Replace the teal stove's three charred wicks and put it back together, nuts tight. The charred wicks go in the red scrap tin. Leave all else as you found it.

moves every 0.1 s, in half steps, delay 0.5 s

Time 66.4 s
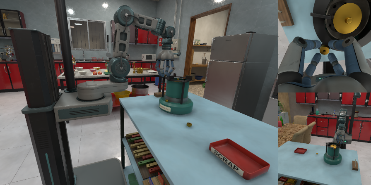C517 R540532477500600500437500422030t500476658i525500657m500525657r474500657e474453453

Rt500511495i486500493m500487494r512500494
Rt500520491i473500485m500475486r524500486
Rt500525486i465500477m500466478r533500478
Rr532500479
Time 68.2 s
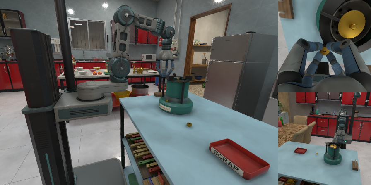C517 R541532478500600499487499401018t500481657i519500657m500519657r481500656e476453449

R501500498499384502500t500519490m501472483r526500484
R501500498500386500500
R501500498500386500500
R501500498500384500500
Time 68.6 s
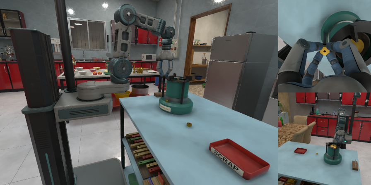C517 R541532477501600500564500423018t500481657i519500657m500519657r481500656e477453445

R500500500500384500500
R500500500500386500500
R500500500500386500500
R500502500500384500500
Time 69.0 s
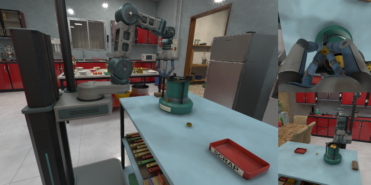C517 R541532477500600500600500495018t500481657i519500657m500519657r481500656e479453442

R500502500500384500500
R500500500500384500500
R500500500500384500500
R500502500500384500500
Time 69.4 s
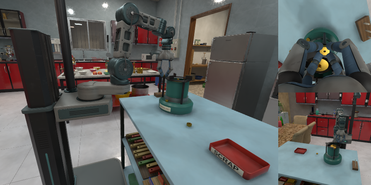C517 R540532477500600500572500570018t500481657i519500657m500519657r481500656e481454439

R500502500500384500500
R500502500500384500500
R500502500500386500500
R500502500500396500500
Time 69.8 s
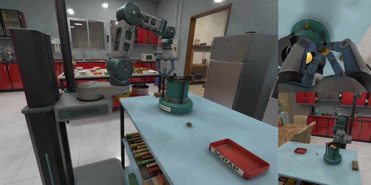C517 R541532477500600500497500600018t500481657i519500657m500519657r481500656e482454437

R500502500501408498500t500514494i478499488m501478488r521499489
R498502499501430498500t500505498i492500497m500492497r507500497
R498502499500456500500t500499500i501500500m500501500r499500500
R500502500499492502500t500497500i503500500m500503500r497500500
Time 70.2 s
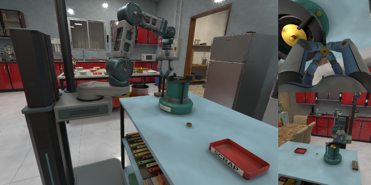C517 R541532477500600500424500565018t500481657i519500657m500519657r481500656e484455435

R500502500500526500500t500495499i505500499m500505499r495500499
R500502500500560500500t500494500i507500500m500506500r494500500
R500500500500586500500t500495500
R500500500500602500500i503500501r498500501
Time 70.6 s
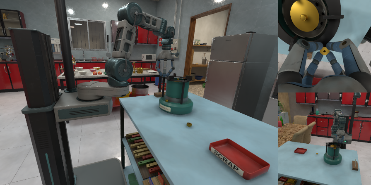C517 R541532477500600500401500512020t500480657i519500657m500520657r480500657e484455434

R500500500500610500500e497500501
R500500500500614500500
R501500498500616500500
R500500500500616500500
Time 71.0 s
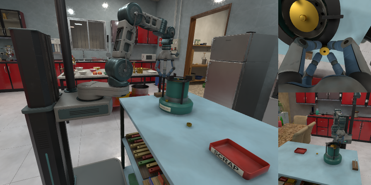C517 R540532477500600500407500536031t500474657i525500657m500525657r475500657e484455435

R499500502500616500500
R500500500500616500500
R500500500500614500500
R500498500500614500500
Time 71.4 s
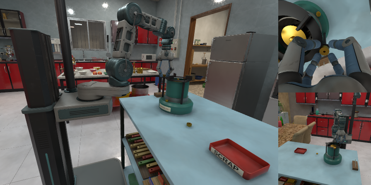C517 R541532477500600500460500592035t500473657i527500658m500527657r473500657e483454436

R500500500500616500500
R500500500500616500500
R500500500500614500500
R500500500500614500500
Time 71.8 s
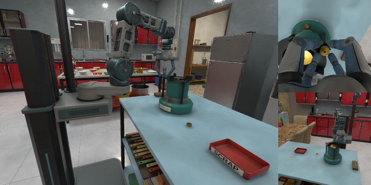C517 R541532477500600500541500591035t500473657i527500658m500527657r474500657e481454438

R500500500500616500500
R500500500500616500500
R500500500500614500500e493498510
R500500500500614500500
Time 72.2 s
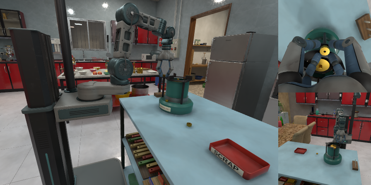C517 R541532477500600500595500532035t500473657i527500658m500527657r474500657e480453441

R501500498500616500500
R500500500500616500500
R498500499500616500500
R498498499500614500500
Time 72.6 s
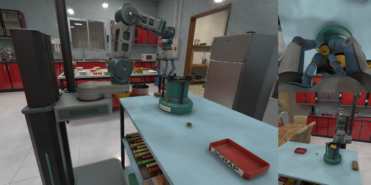C517 R541532477500600500588500452035t500473657i527500658m500527657r474500657e478453444

R500498500500614500500
R502500501498606499500
R500500500498592499500t500504500i494500499m500496500r505500500
R500500500500568500500
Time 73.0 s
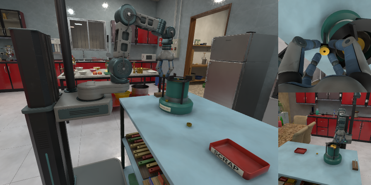C517 R541532477500600500524500403035t500473657i527500658m500527657r474500657e476453448

R500500500500546500500t500504500i494500500m500496500r505500500
R500502500500522500500t500504500i495500500m500495500r505500500
Rt500504500i496500500r505500500
Rt500504500i499500500m500495500r501500500
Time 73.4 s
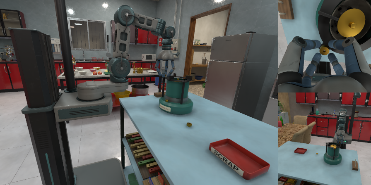C517 R541532477500600500449500414035t500473657i527500658m500527657r474500657e475453452

Rt500501500i499500499m500499500r502500499
Rt500507497i487500494m500489495r513500494
R500500500500492500500t500514492i476500487m500479488r524500487
R500500500500478500500t500519489i469500481m500471482r530500481
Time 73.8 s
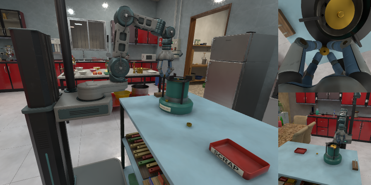C517 R540533477500600500427500432024t500478657i521500658m500521657r479500658e474453453

R500498500500454500500i470500482
R500498500500428500500i471500482m500473483r529500482e506500481
R500498500500406500500
R501498498500394500500t500517491
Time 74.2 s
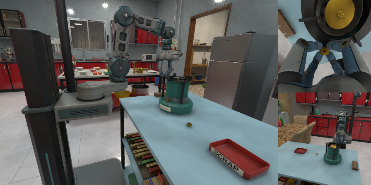C517 R540533477500600500428500431020t500480657i519500657m500519657r481500657e474453453

R500498500500388500500
R500498500502384501500
R500498500502384501500
R500498500502384501500
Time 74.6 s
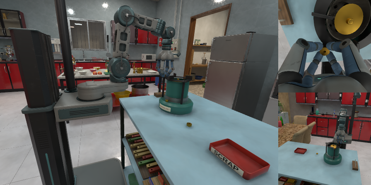C517 R540533477500600500467500405019t500481656i519500657m500519657r481500657e475453450

R500498500500384500500
R500498500500384500500
R500498500500386500500
R500498500502384501500
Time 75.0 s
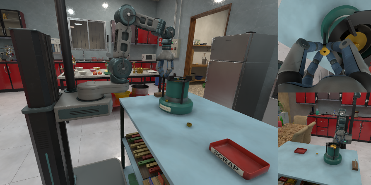C517 R541533477500600500547500412019t500481656i519500657m500519657r481500657e477453447

R500498500500384500500
R500498500500384500500
R498498499500386500500
R498500499500386500500
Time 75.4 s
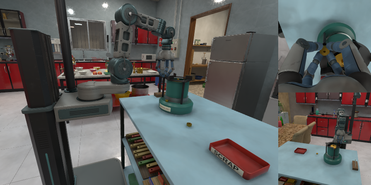C517 R541533477500600500597500474019t500481656i519500657m500519657r481500657e479453443

R498500499499384502500
R500498500499384502500
R500500500500384500500
R498500499500386500500
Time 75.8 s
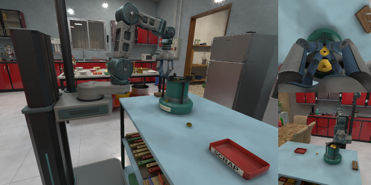C517 R541533477500600500584500554019t500481656i519500657m500519657r481500657e480453440

R498500499500386500500
R498500499500384500500
R499500497500384500500
R500500500500384500500
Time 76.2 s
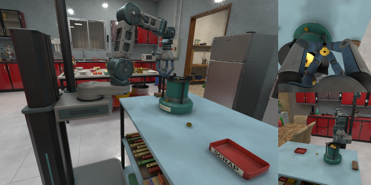C517 R541533477500600500517500599018t500481656i519500657m500519657r481500657e482454438

R500500500500390500500
R499500497500400500500
R500500500500418500500t500509496i485500493m500485493r515500493
R500500500500442500500t500501500i501500500m500501500r501500500
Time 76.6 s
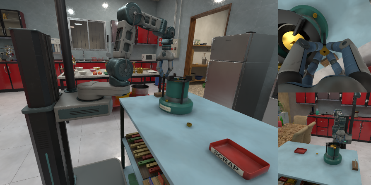C517 R541533477500600500439500579018t500481656i519500657m500519657r481500657e483454436

R501500498500476500500t500498500i502500500m500502500r498500500
R501500498500510500500t500496500i504500500m500504500r496500500
R498500499500544500500t500494499i506500499m500505499r493500499
R500500500500572500500t500494500i506500500m500506500r493500499
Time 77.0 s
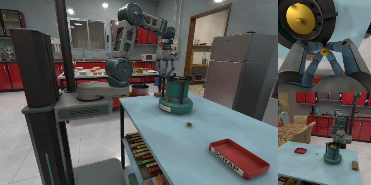C517 R541532478500600500402500520019t500481656i519500657m500519657r481500657e484455434

R500500500500594500500t500497501i504500500m500504500r496500500e497500501
R500500500500606500500
R500500500500612500500
R499500502498614499500
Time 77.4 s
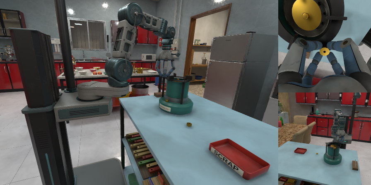C517 R540532477500600500403500522027t500476657i523500657m500523657r477500658e484455434

R499500502498616499500
R500498500500616500500
R501500498500616500500
R500500500500616500500
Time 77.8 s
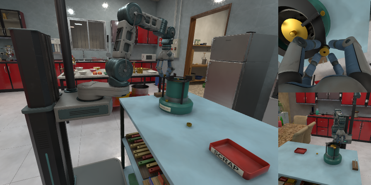C517 R540532477500600500442500581034t500473658i527500657m500527657r473500657e483455435

R500500500500614500500
R500500500500614500500e498498505
R500500500500616500500
R500500500500616500500
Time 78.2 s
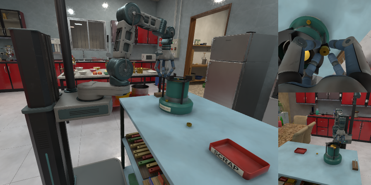C517 R540532477500600500521500598034t500473658i527500657m500527657r473500657e482454438

R500500500500614500500
R500500500500614500500
R501500498500616500500
R500500500500616500500
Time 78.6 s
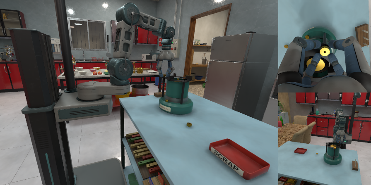C517 R541532477500600500586500551034t500473658i527500657m500527657r473500657e481454439

R500500500500616500500
R500500500500614500500
R500500500500614500500
R499500502500614500500
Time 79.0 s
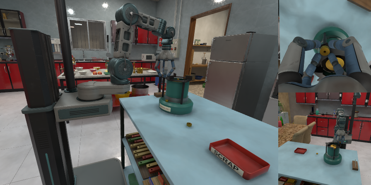C517 R541532477500600500596500471034t500473658i527500657m500527657r473500657e479453443

R500498500498616499500
R500498500498616499500
R500500500500610500500e492500514
R500500500500600500500
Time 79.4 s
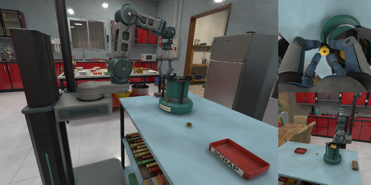C517 R541533477499600500544500410034t500473658i527500657m500527657r473500657e477453447

R500500500500582500500t500505500i495500500m500496500r505500500
R500498500498558499500
R500498500498532499500t500505500r505500500
R500498500500512500500t500505500i495500500m500496500r505500500
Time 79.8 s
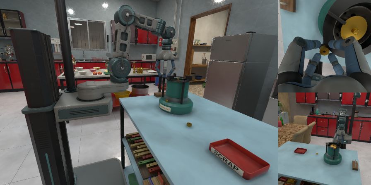C517 R540532477500600500464500407034t500473658i527500657m500527657r473500657e475453451

Rt500505500i495500500m500496500r505500500
R500500500500500500500t500500499i495500500m500496501r505500500
Rt500502499i499500499m500501500r501500499
R498500499500498500500t500509496i489500495m500490495r512500494
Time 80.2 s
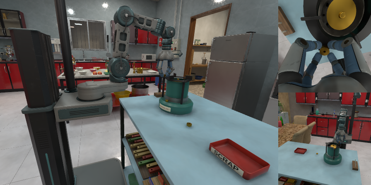C517 R541532477500600500427500431026t500478658i523500657m500523657r477500658e474453453

R498502499500484500500t500517492i479500488m500480488r522500487
R499500497500466500500t500519490i473500484m500475485r527500484
R499500497500440500500i475500486m500476487r525500486
R499498497500416500500t500517491m500478487r524500486
R499498497500398500500m500478488
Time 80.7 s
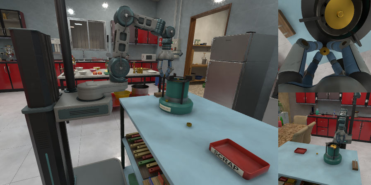C517 R541532478500600500427500432023t500480658i521500658m500521658r479500658e474453453

R499498497500388500500i476500487r524500487
R499498497500384500500e511500474
R499500497500384500500t500516492i477500487r523500487
R501500498500384500500
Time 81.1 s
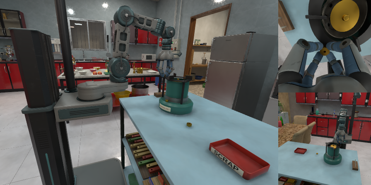C517 R541532478500600500451500413019t500482657i519500657m500519656r481500657e475453451

R501500498500384500500m500479488
R501500498499384502500
R501500498499384502500
R500500500500384500500
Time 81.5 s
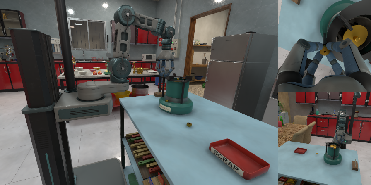C517 R540532478500600500527500404019t500481657i519500657m500519656r481500657e476453447

R500500500500384500500
R500500500500386500500
R500500500500386500500
R500500500500384500500
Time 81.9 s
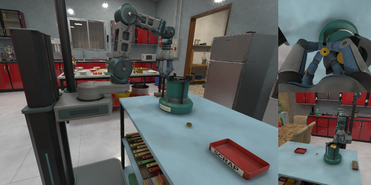C517 R540532477500600500589500455019t500482657i519500657m500519656r481500657e479453443

R500500500500384500500
R500500500500384500500
R500500500500384500500
R500500500500384500500
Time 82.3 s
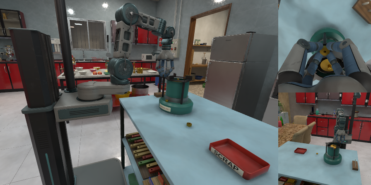C517 R540532477500600500594500535019t500482657i519500657m500520656r481500657e480453440

R500500500500384500500
R498500499500386500500
R498500499500386500500
R498500499500384500500
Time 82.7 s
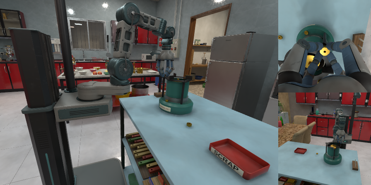C517 R541532477500600500537500593019t500482657i519500657m500520656r481500657e482454438

R498500499500386500500
R498500499500394500500
R498500499500406500500t500512495i482500491m500484492r518500491
R498500499500430500500t500504498i494500497m500494497r506500497
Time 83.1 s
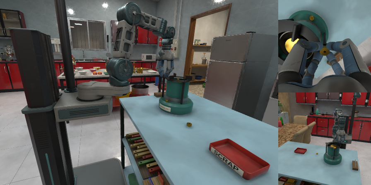C517 R541532477500600500457500590019t500482657i519500657m500519656r481500657e483454436

R498500499500458500500t500499500i501500500m500501500r499500500
R498500499500494500500t500497500i503500500m500503500r497500500
R498502499500526500500t500495500i505500500m500505500r495500500
R498502499500558500500t500493500i506500500m500507501r494500500
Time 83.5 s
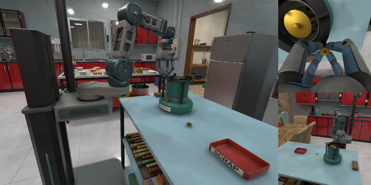C517 R541532477500600500406500534019t500481657i519500657m500519656r481500657e484455434

R500500500500584500500m500504501
R502498501500602500500t500497500e501500503
R502500501500610500500i501500500
R501500498500614500500t500501500
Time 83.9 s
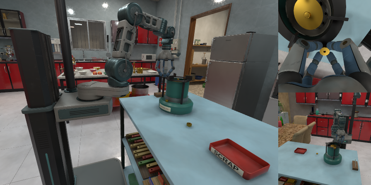C517 R540532477500600500401500513024t500478658i522500657m500522657r478500657e484455434

R500500500500616500500
R499500502500616500500
R500500500500616500500
R500500500500614500500
